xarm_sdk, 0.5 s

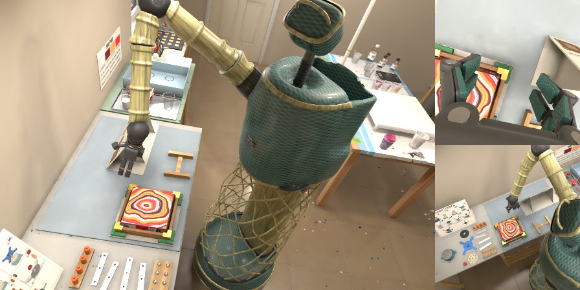R 633 -265 1009, 19 -13 -97, -56 -83 0, 90. Base. Camera 890 648 2067, -46 -57 -68, -85 50 16
arm.set_servo_cartesian([632.6, -265.2, 1008.9, 179.9, -13.2, -34.0])
arm.set_gripper_position(685)
base.move(0.0, 0.0, 0.0)

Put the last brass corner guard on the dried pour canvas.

finish()
